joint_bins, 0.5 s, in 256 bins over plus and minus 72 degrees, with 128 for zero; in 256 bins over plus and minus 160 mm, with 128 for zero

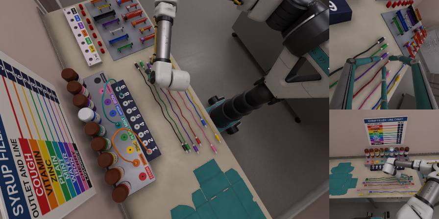R joints 93 53 -112 111 -120 108 31, 433 -400 51, 1 -69 -73, -88 -35 31, 32, tips 0 -22 200, 19 12 200, -20 11 200. Torso joints 387. Base. Camera 624 -16 784, -18 -20 -96, -88 48 7

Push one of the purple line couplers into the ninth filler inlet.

131 127 123 127 130 125 129 46 128 128 128 128 128 128 128 128 128 127 128 128 128
